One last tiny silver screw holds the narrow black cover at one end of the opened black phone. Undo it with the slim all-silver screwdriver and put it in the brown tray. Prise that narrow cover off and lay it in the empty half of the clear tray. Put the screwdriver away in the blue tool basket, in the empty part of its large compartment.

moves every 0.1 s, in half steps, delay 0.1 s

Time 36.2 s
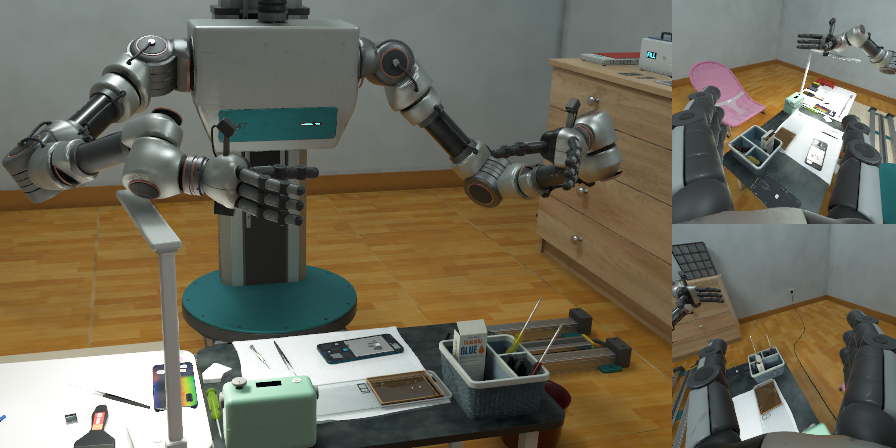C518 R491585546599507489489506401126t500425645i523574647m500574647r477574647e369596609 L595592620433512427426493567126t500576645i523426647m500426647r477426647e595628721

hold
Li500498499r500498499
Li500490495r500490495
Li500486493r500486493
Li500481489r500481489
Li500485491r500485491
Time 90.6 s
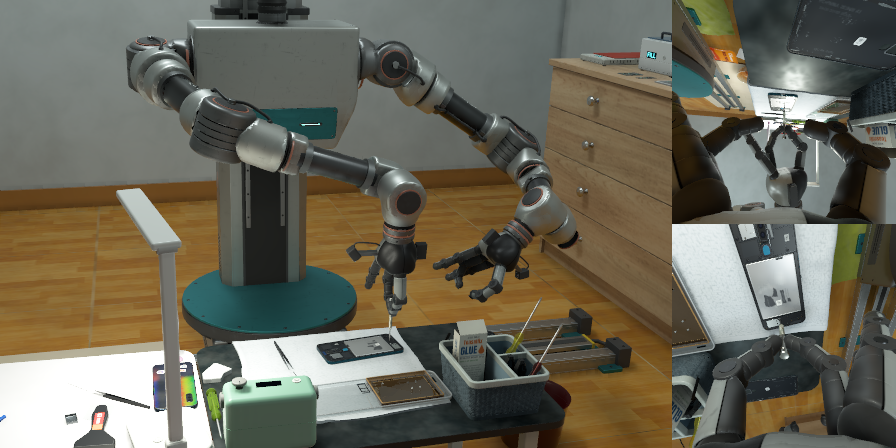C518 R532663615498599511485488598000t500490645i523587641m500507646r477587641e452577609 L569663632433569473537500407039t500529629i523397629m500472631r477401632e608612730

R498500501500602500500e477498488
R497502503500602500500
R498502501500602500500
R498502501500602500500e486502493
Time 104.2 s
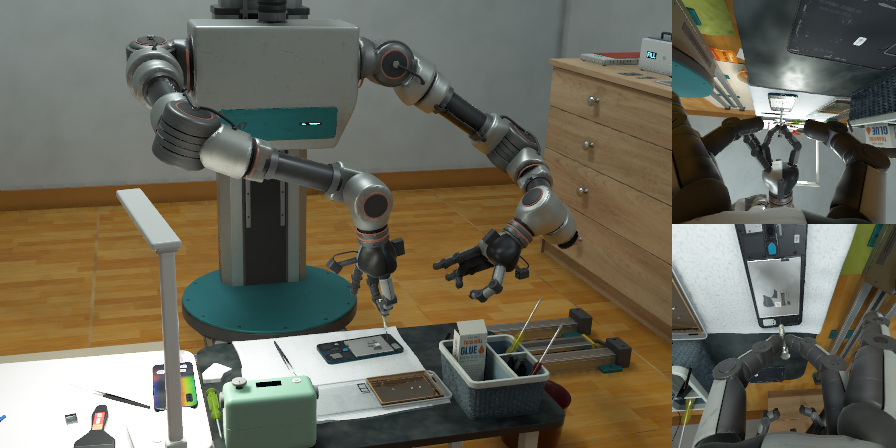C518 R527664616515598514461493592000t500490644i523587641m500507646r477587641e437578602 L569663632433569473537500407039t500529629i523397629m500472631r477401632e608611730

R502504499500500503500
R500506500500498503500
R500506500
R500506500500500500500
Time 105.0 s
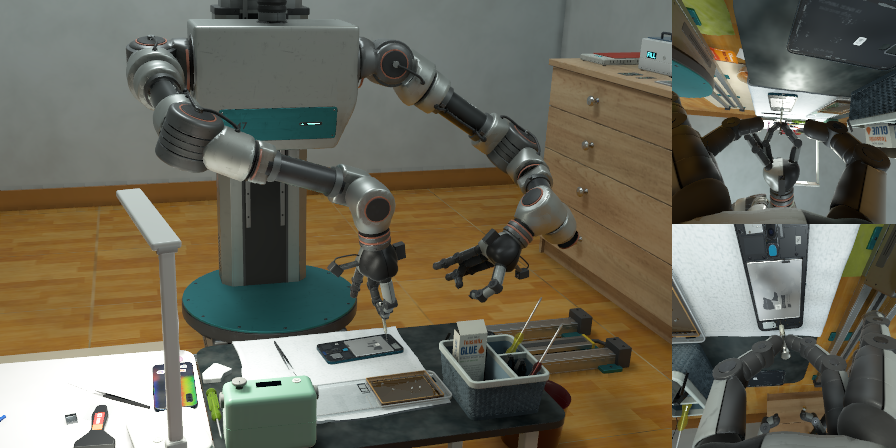C518 R527666616513598514461492592000t500490644i523587641m500507646r477587641e439579603 L569663632433569473537500407039t500529629i523397629m500472631r477401632e608611730

R488504495507500484500
R485506494507500481500
R488506495507500481500
R488506495509500480500
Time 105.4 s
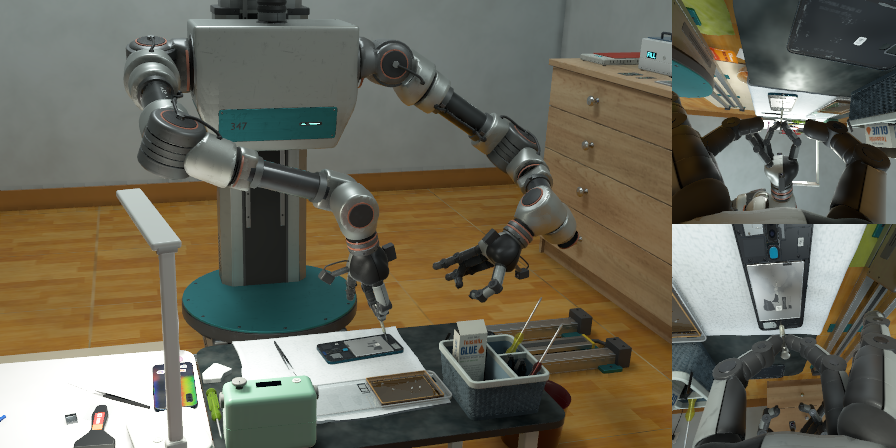C518 R525666615524595519460493591000t500490644i523587641m500507646r477587641e431582601 L569663632433569473537500407039t500529629i523397629m500472631r477401632e608611730

R486508496509500480500
R486508496507500481500
R488506495507500481500
hold
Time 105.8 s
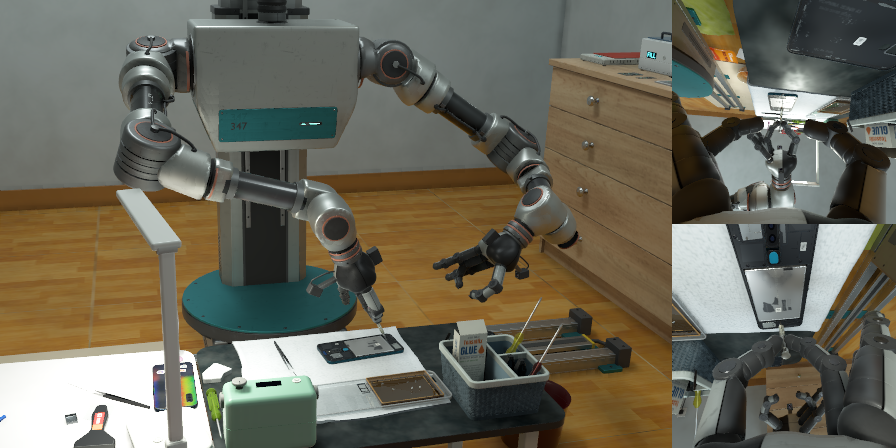C518 R523668614538589524459493591000t500490644i523587641m500507646r477587641e420587599 L569663632433569473537500407039t500529629i523397629m500472631r477401632e608611730

R497502500502500496500
hold
hold
R503500500
hold
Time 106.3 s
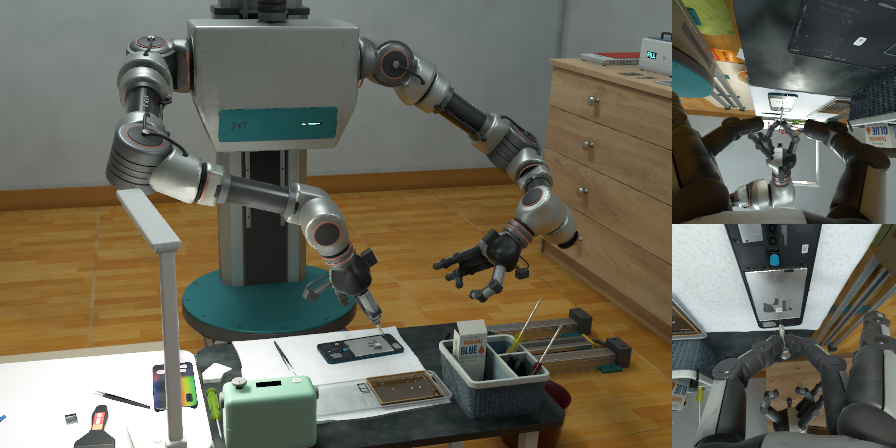C518 R522668613541587526458493591000t500490644i523587641m500507646r477587641e417589599 L569663632433569473537500407039t500529629i523397629m500472631r477401632e608611730

R504500502
R504500502
R504498502
hold
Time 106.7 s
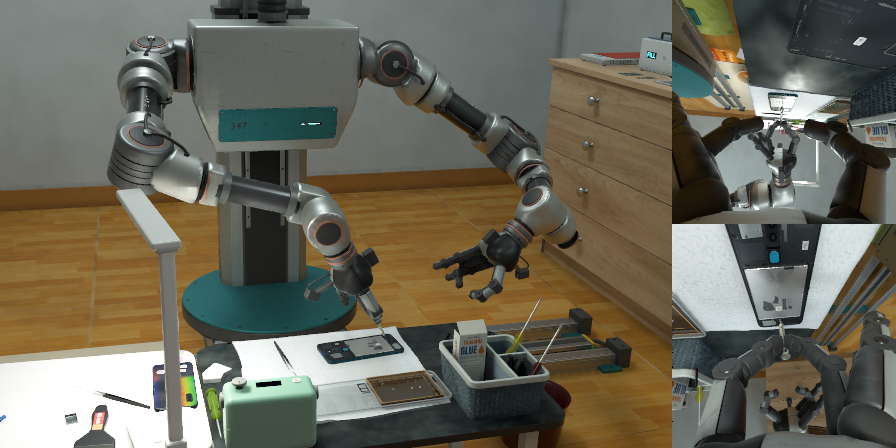C518 R523668614541587526458493591000t500490644i523587641m500507646r477587641e417589600 L569663632433569473537500407039t500529629i523397629m500472631r477401632e608611730

R503498500
R503498500
R503498500e506492498
R503496500
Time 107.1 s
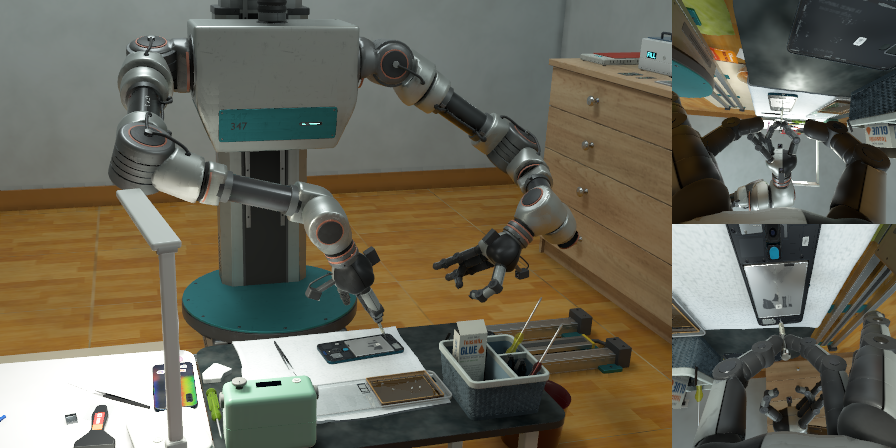C518 R523667614541587526458493591000t500490644i523587641m500507646r477587641e418589600 L569663632433569473537500407039t500529629i523397629m500472631r477401632e608611730

Rt500524486m500461471
R501498502
R503498503
R503498500
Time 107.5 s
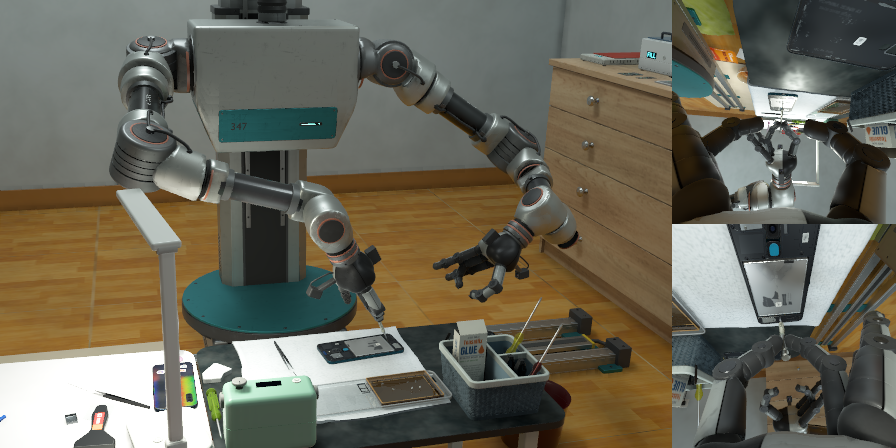C518 R524667614541587526459493591000t500490644i523587641m500507646r477587641e419587599 L569663632433569473537500407039t500529629i523397629m500472631r477401632e608611730

hold
hold
hold
R501498502
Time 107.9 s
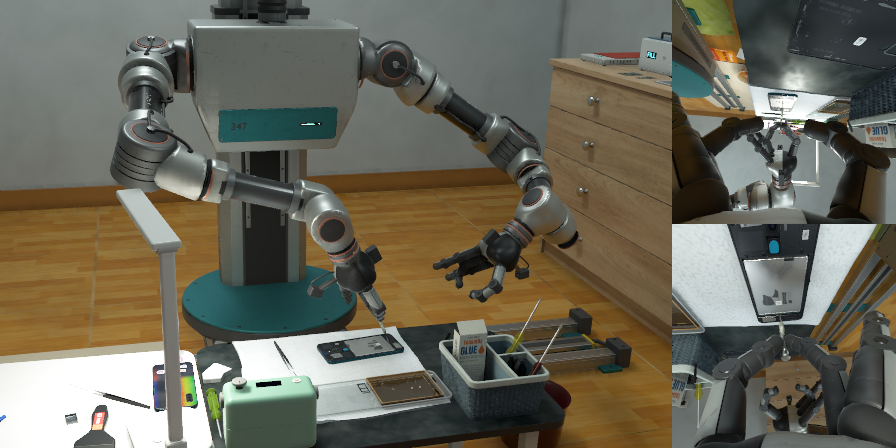C518 R524666614541587526458493591000t500490644i523587641m500507646r477587641e419587599 L569663632433569473537500407039t500529629i523397629m500472631r477401632e608611730

hold
R503498500
R503498500
R501496502
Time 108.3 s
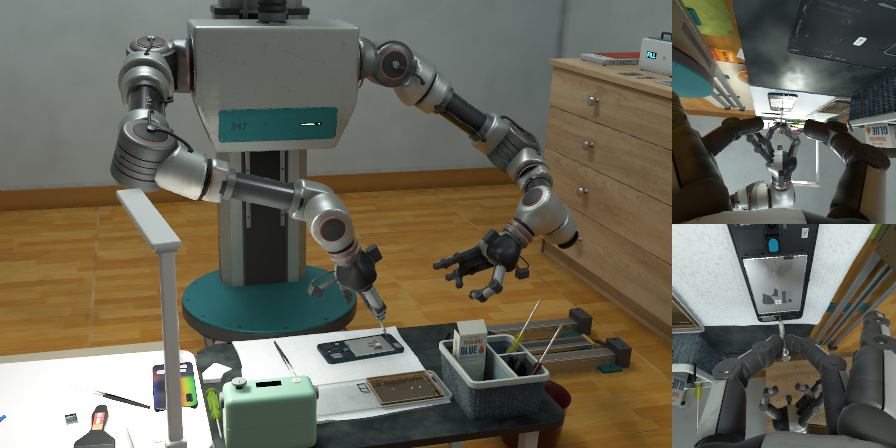C518 R525666614541587526458493591000t500490644i523587641m500507646r477587641e419587599 L569663632433569473537500407039t500529629i523397629m500472631r477401632e608611730

R501496502
R503498500
R503498500
hold
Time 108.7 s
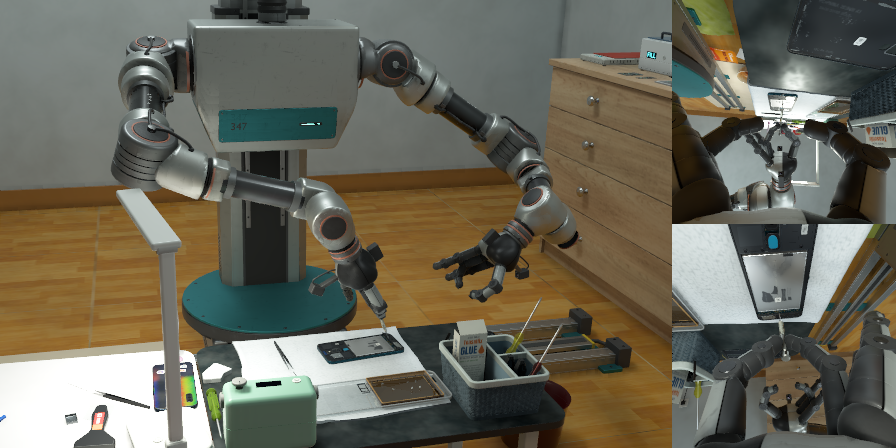C518 R525665614541587525458493591000t500490644i523587641m500507646r477587641e419587599 L569663632433569473537500407039t500529629i523397629m500472631r477401632e608611730

hold
hold
L495502497500506497500
R498498501500500497500 L489504493501510494500
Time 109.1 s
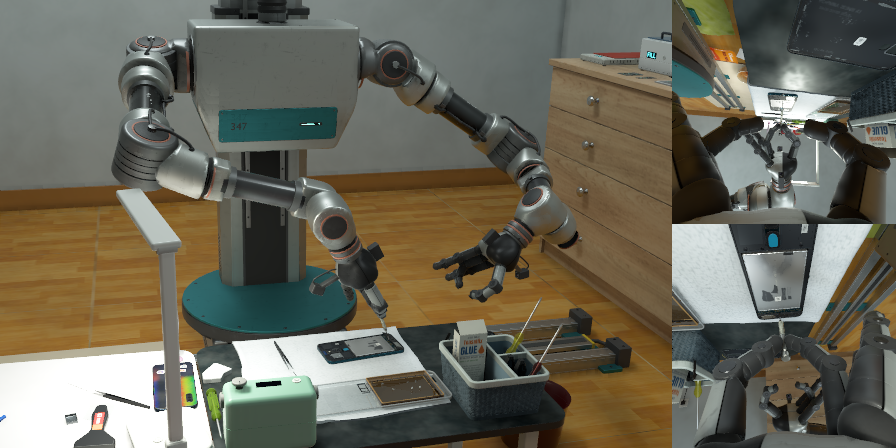C518 R525665614541587526458493591000t500490644i523587641m500507646r477587641e420587599 L569663632433569473537500407039t500529629i523397629m500472631r477401632e608611730

R498498501499500496500 L483508488499516490500
R498500501499500496500 L479510487498522488500t500499500m500501500r500497497
R500500503499500496500 L477510485500524487500r500496496
R501500502499500496500 L476510484501524489500r500496497
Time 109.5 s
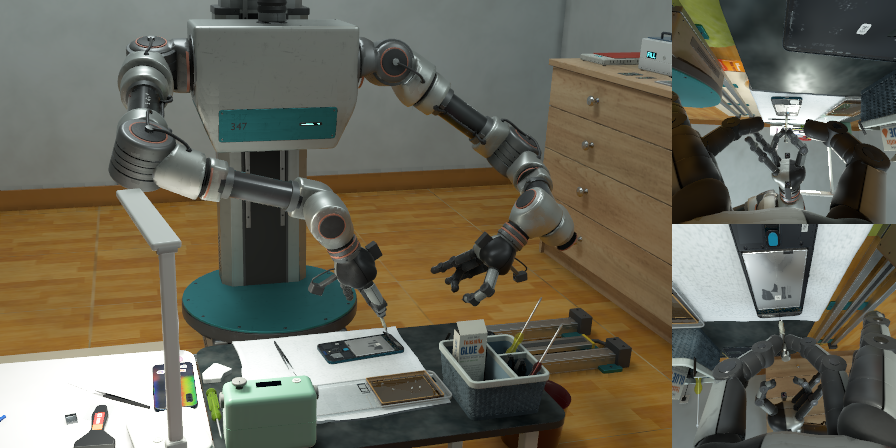C518 R525665615543587525458495591000t500490644i523587641m500507646r477587641e418587599 L566665630435573481526497403039t500529629i523397629m500472631r477401632e608613724

R500500500499500496500 L476508484501522489500m500501500
R498500501 L477508485498522488500
R498500501500500497500 L477508485498524488500t500498500i500502501m500504499r500500499
R500500503499500496500 L474510485500524487500t500499500i500501500m500501500r500499499
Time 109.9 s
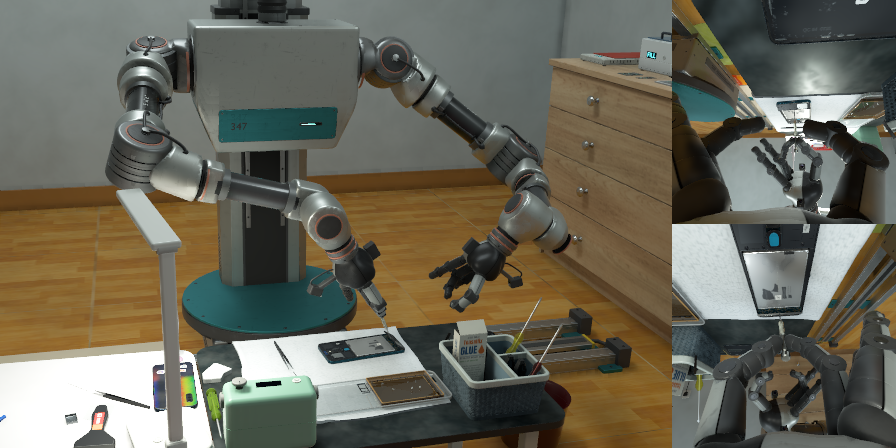C518 R525665615545586524458496591000t500490644i523587641m500507646r477587641e417588599 L561667627439579492508496400037t500528629i523397629m500473631r477398630e606615714

R498500501499500496500 L476510484500524487500t500498500i500501500m500503499r500501500
R498500501499500496500 L476510484500524487500t500499500i500498499m500500501r500499499
R500500500499500496500 L476510486500522487500i500499500m500503500r500500501
R500500500499500496500 L476510486499522490500t500499500i500499500m500500501r500499499
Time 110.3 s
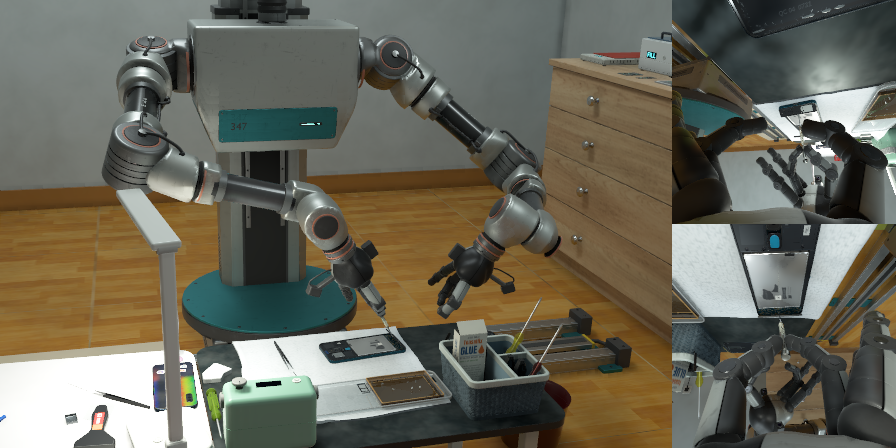C518 R525665615548585524458498591000t500490644i523587641m500507646r477587641e415589599 L555669624446584502489495401033t500527629i523398629m500476630r477399630e603617704

L474508485499524490500
R500500503500500497500 L474510485500524487500t500501500
R500500503501500494500 L474510485500522487500t500499500
L476508484500522487500t500499500m500501500
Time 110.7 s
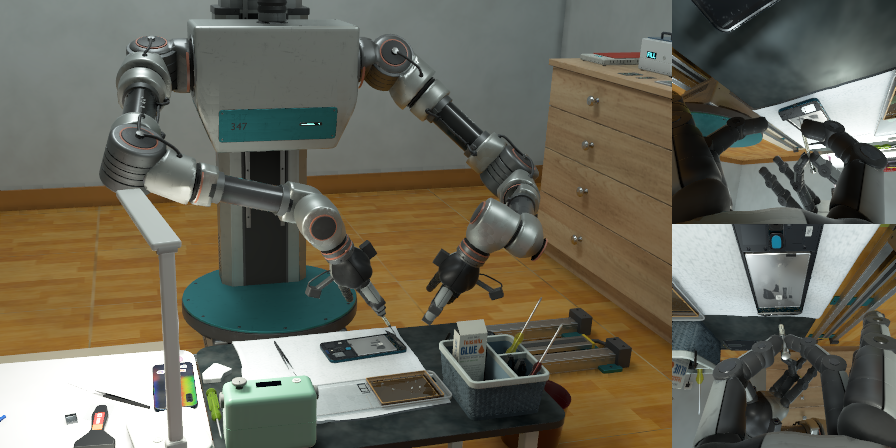C518 R525665615550584524458499591000t500490644i523587641m500507646r477587641e414590599 L550672621454588511471497404033t500526629i523398630m500476631r477398629e600618694

R498500501499500496500 L477508485498524488500t500498500
L474510488498524488500t500499500
R498500501499500496500 L473510486500522487500t500499500
L474510485500522487500t500498500
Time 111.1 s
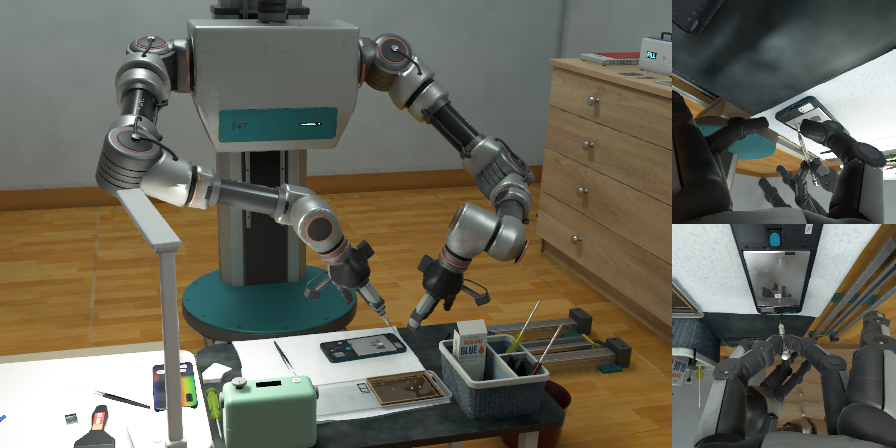C518 R524664616552582523458501591000t500490644i523587641m500507646r477587641e412591599 L545674618465592517454499411031t500525629i523398630m500477631r477398629e595618685

R500500500499500496500 L474510485499524490500t500498499i500500499m500504498r500500501
L476510486499524490500t500499500i500499499m500501500
R498500501500500497500 L481508490499518490500i500498498
R498500501499498496500 L486504493499512493500
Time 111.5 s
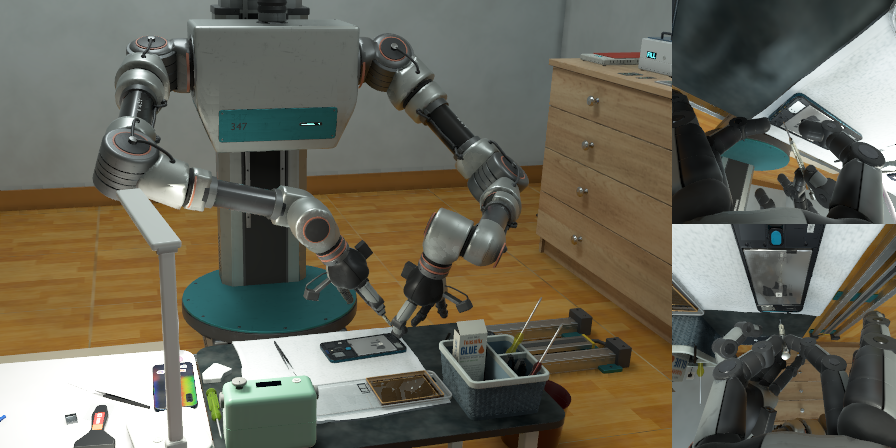C518 R524665616555581523458503591000t500490644i523587641m500507646r477587641e411592600 L539676615476595522439504421027t500524629i523400632m500479630r477397629e590617676

L493502495499506496500m500499500
hold
L500500500500500500500
hold
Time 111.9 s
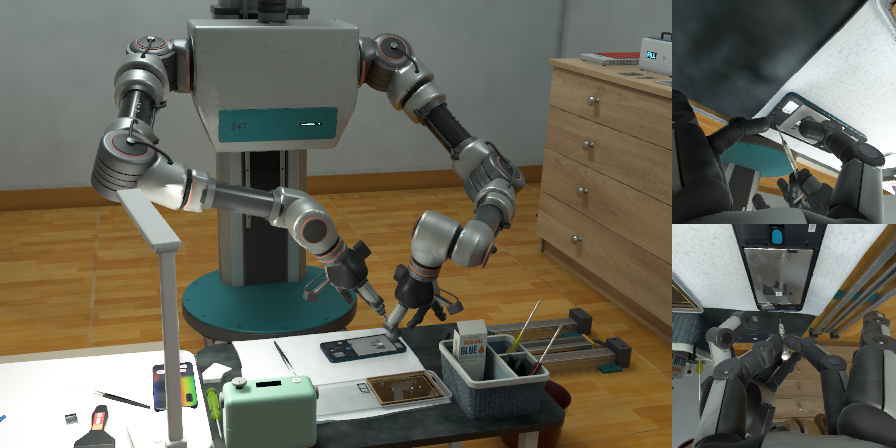C518 R524664616556580523457504590000t500490644i523587641m500507646r477587641e410592600 L538677614481595523435506424029t500524629i523400631m500478631r477398629e588617673

R501500502
R503500503497502503500
R504502505495504507500
R508504506491504510500
R510504509487504513500
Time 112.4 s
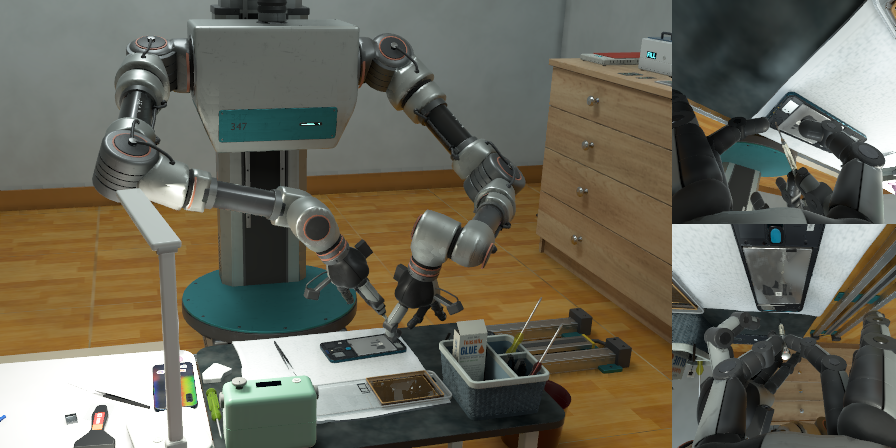C518 R525665617554581521459505591000t500490644i523587641m500507646r477587641e411592600 L538677614481595523435506424029t500524629i523400631m500478631r477398630e588617673

R512504511487504513500
R512504511487504513500
R508504509489504512500
R506502508494504508500
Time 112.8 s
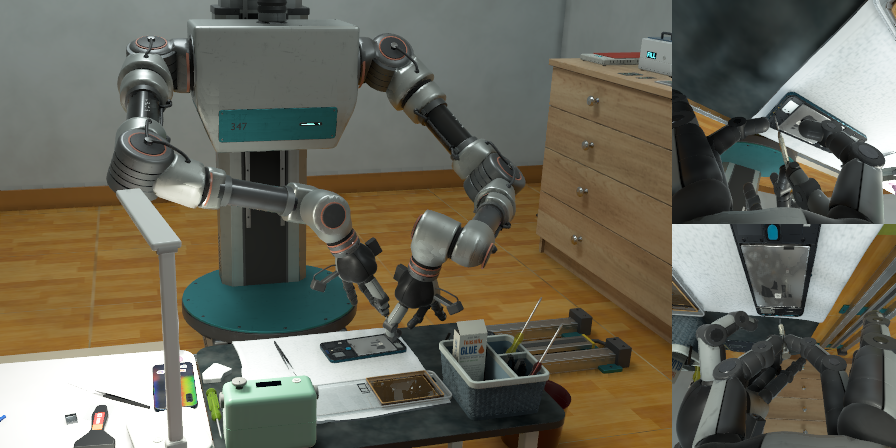C518 R527666619547588511460509591000t500490644i523587641m500507646r477587641e418592601 L538677614481595523435506424029t500524629i523400631m500478631r477398630e588617673

R503502503497502505500
hold
R500500500500500500500
hold
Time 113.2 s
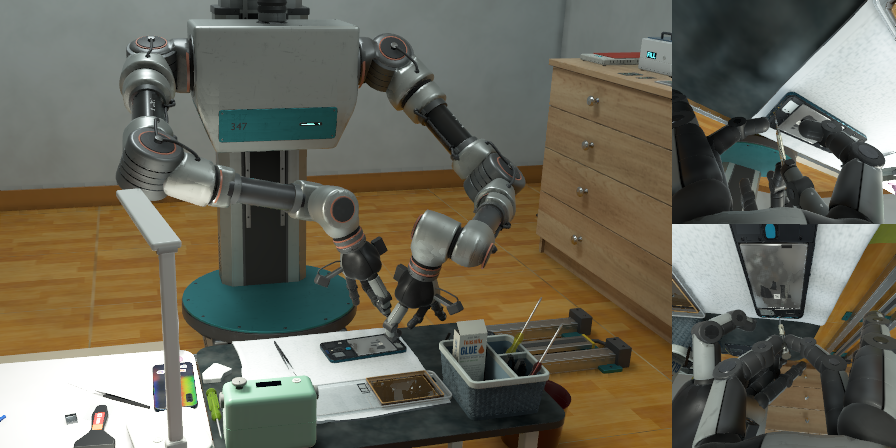C518 R528666619543590508462511592000t500490644i523587641m500507646r477587641e421592601 L538677614481595523435506424029t500524629i523400631m500478631r477398630e588617673

hold
R501502502
R501506502
R500506500
R500504500
R499502498
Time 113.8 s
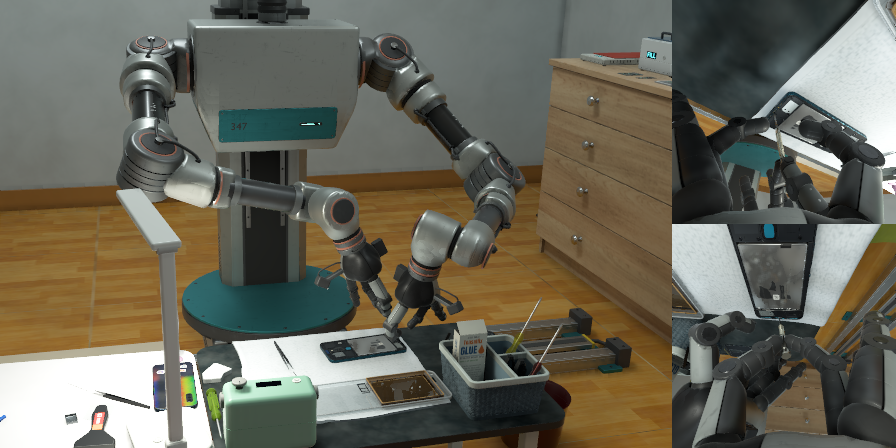C518 R528667620543590508462511592000t500490644i523587641m500507646r477587641e421592601 L538677614481595523435506424029t500524629i523400631m500478631r477398630e588617673

R497502500
R497500500
R496500498
R495500497
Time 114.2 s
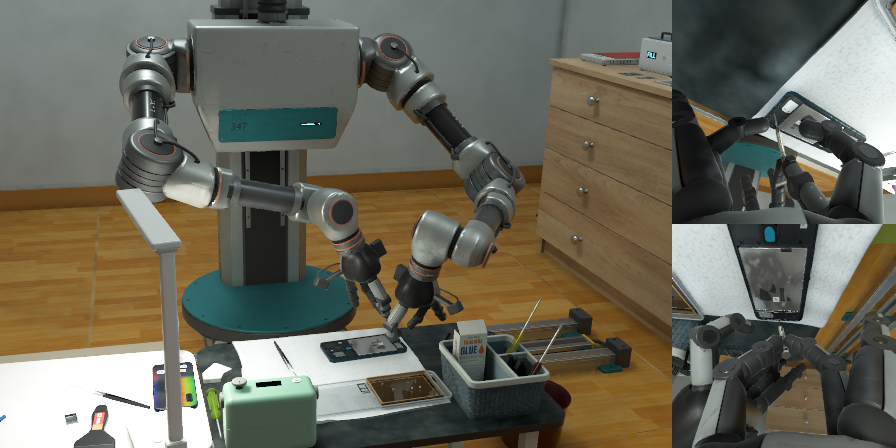C518 R527667619543590508462511592000t500490644i523587641m500507646r477587641e421592601 L538677614481595523435506424029t500524629i523400631m500478631r477398630e588617673

R493500498
R493500498
R495500497
R495500497
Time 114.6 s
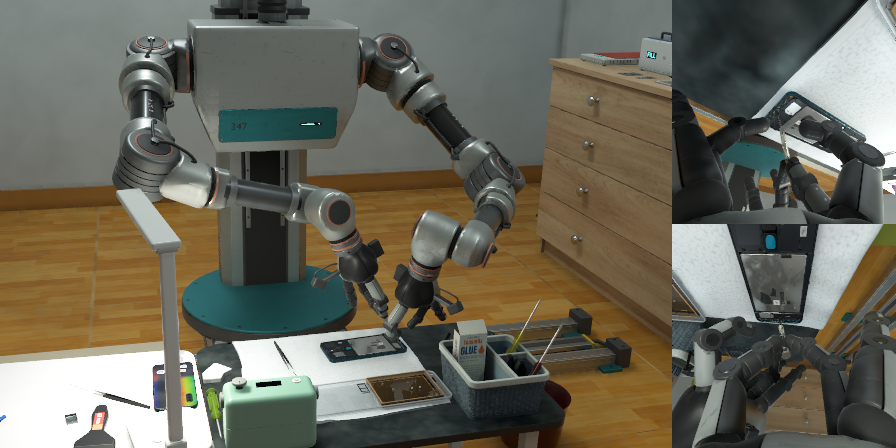C518 R526667619543590508462511592000t500490644i523587641m500507646r477587641e419592601 L538677614481595523435506424029t500524629i523400631m500478631r477398630e588617673

R493500498
hold
R496500498
hold
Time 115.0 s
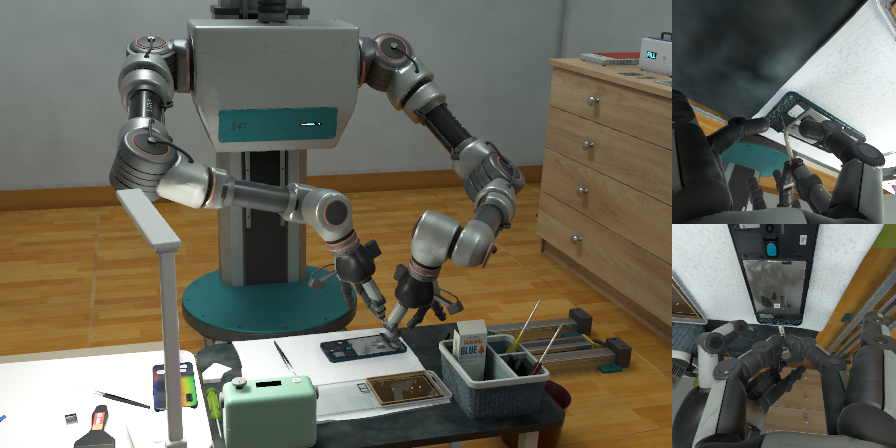C518 R525667618543590508462511592000t500490644i523587641m500507646r477587641e418592601 L538677614481595523435506424029t500524629i523400631m500478631r477398630e588617673

hold
hold
R499498498
hold
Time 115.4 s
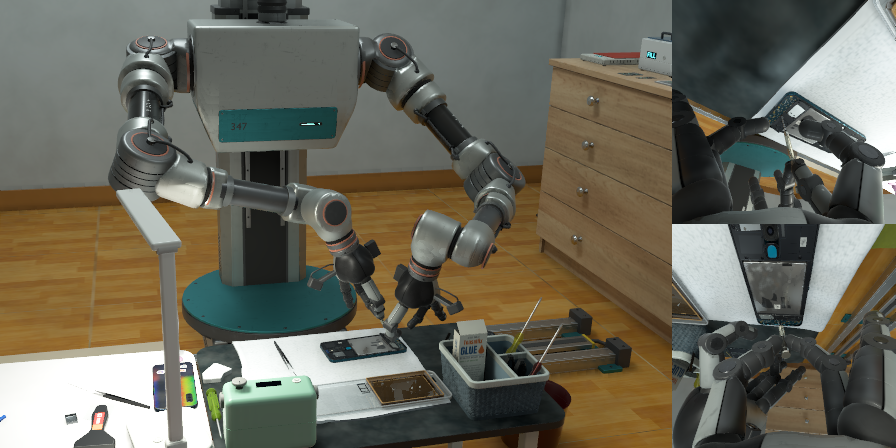C518 R524667618543590508462511592000t500490644i523587641m500507646r477587641e418592601 L538677614481595523435506424029t500524629i523400631m500478631r477398630e588617673

R497498500
R497498500
R497496500
R500494500
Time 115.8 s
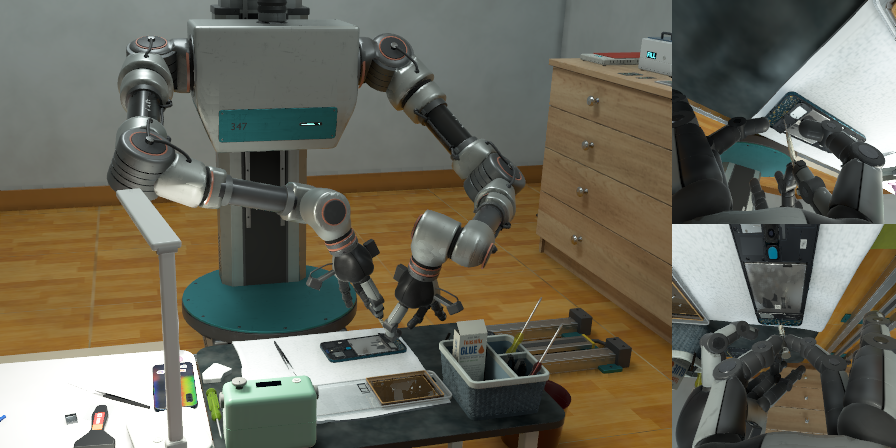C518 R524667618543590508462511592000t500490644i523587641m500507646r477587641e417592600 L538677614481595523435506424029t500524629i523400631m500478631r477398630e588617673

R500494500
R500494500
hold
hold
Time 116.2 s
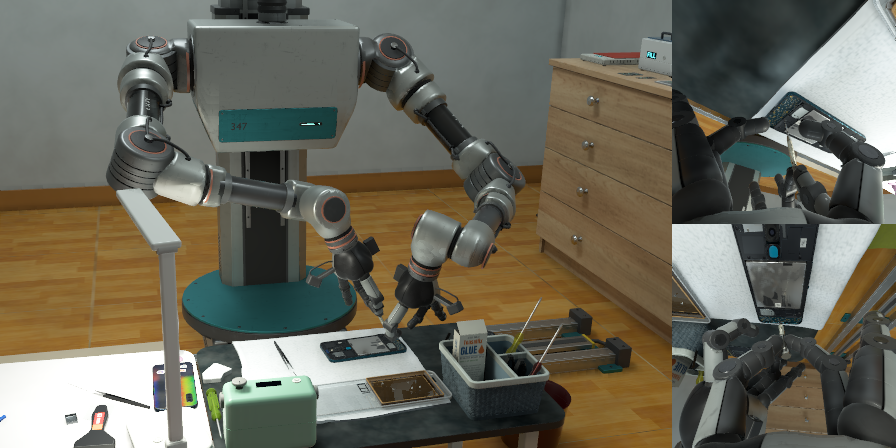C518 R524666618543590508462511592000t500490644i523587641m500507646r477587641e417591600 L538677614481595523435506424029t500524629i523400631m500478631r477398630e588617673

hold
R482492497 L496502501496508498500
R461484491 L493502504492514496500
R439476483504498499500 L489502506488522495500
